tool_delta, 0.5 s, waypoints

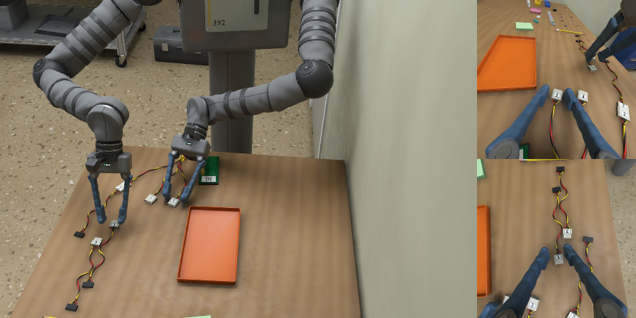R -302 925 916, -1 91 -42, -100 0 2, 31. L -155 947 1022, -26 53 -81, -95 -1 30, 33. Camera 971, 1 63 78, 100 -1 0

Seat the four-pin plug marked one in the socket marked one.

R490500521 L494499500492500506479
